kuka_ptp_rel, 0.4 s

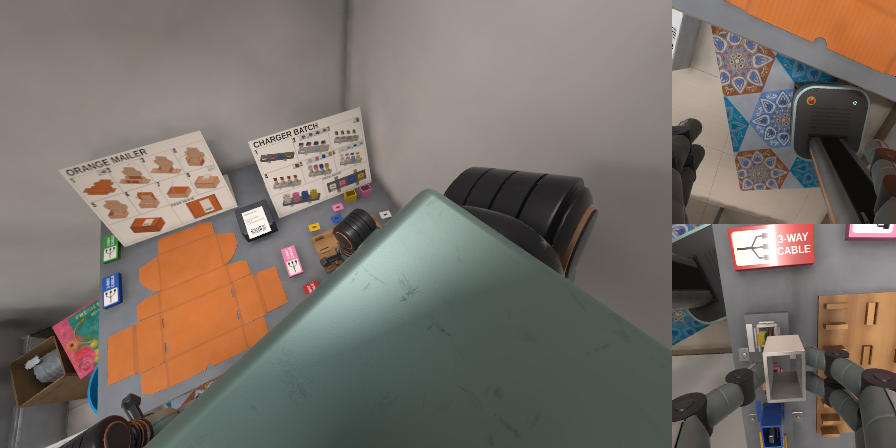R joints -31 3 133 3 -102 21, 250 -246 135, 1 0 -100, 95 -32 1, 24, tips 0 -20 145, 12 21 146, -12 21 146. L joints -30 15 133 13 -102 100, 250 269 141, 0 0 -100, 0 -100 0, 126, tips 0 75 145, 12 -74 147, -12 -74 147. Torso joints 870. Base. Camera 99 -48 817, 36 -35 -87, -69 -72 0

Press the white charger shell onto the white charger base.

R: PTP_REL {A1 -3.80, A2 -1.38, A3 -1.24, A4 -0.94, A5 5.22, A6 -0.37}
R: GRIP(8.6)
L: PTP_REL {A1 -0.05, A2 0.01, A3 0.03, A4 -0.01, A5 0.03, A6 0.01}
